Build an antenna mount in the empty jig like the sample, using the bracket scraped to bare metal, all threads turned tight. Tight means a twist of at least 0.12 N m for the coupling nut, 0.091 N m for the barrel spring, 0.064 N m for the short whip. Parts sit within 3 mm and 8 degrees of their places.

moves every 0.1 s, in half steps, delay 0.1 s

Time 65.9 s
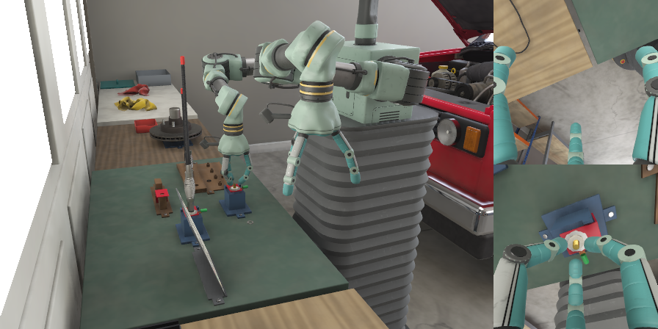C521 R489631563500600500554500584025t500480646i518510646m482510647e474555629 L531580446500600500464500593142t500582647i571459647m429459647e517535513

R506478494t500504499i494497498m506496498
R515480479501500502500t500500501i499500500m501499500
R524494459t500503499i496498498m504498498
R536514434t500501501i500500501m500500501
R544530416t500502499i498499499m502499499
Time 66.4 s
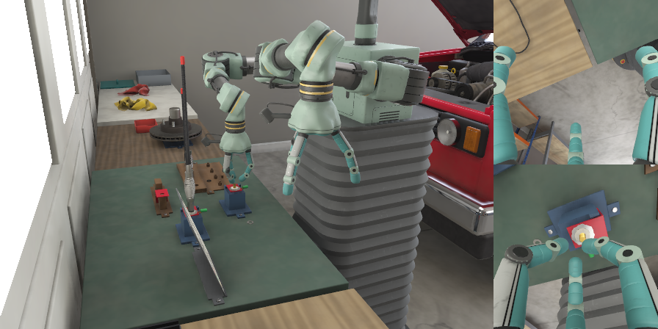C521 R491628559500600500554500584019t500481646i515509646m485508646e474553625 L531580446500600500464500593142t500582647i571459647m429459647e517535513

R548540408500498500500t500504498i495497498m506497498
R544544416t500501500i500500501m501500500
R534548438t500503499i497498499m503498499
R523552462t500498502i503502502m496502502
R513550483
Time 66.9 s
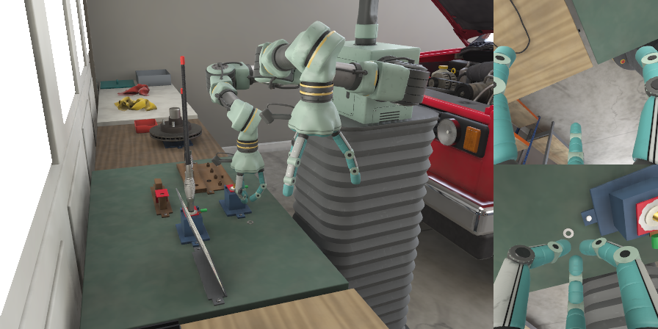C521 R500639539500600501553499585012t500485645i512507645m489507645e480563602 L531580445500600500464500593142t500582647i571459647m429459647e517536513

R504544495
R501526502
hold
hold
hold
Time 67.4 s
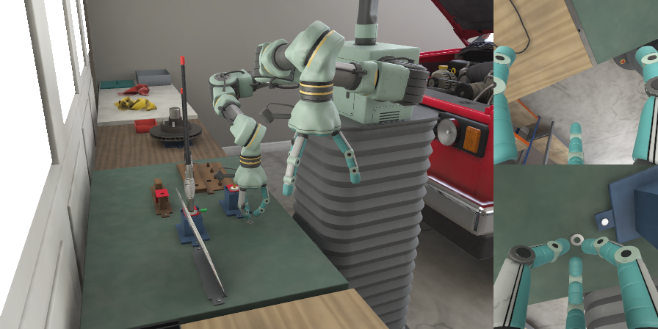C521 R501646537500600501553500585018t500483647i514508646m485508646e482567601 L531580445500600500464500593142t500582647i571459647m429459647e517535513

R502508506
R500520507499500498500
R500530507
R500528504
R502518503498500501500
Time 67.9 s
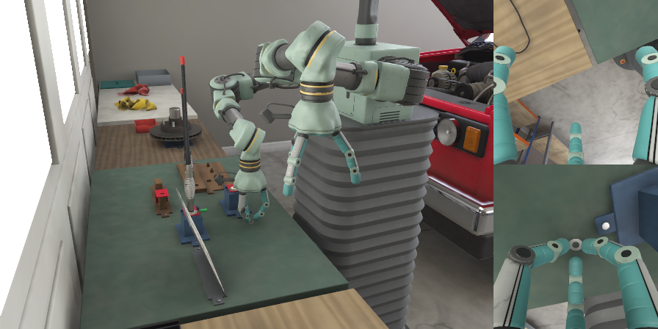C521 R501651538501600500553499585018t500483647i514508646m485508646e482571602 L531580445500600500464500593142t500582647i571459647m429459647e517535513

hold
hold
hold
Rt500505500i497498500m504498500
hold
Rt500505500i496498500
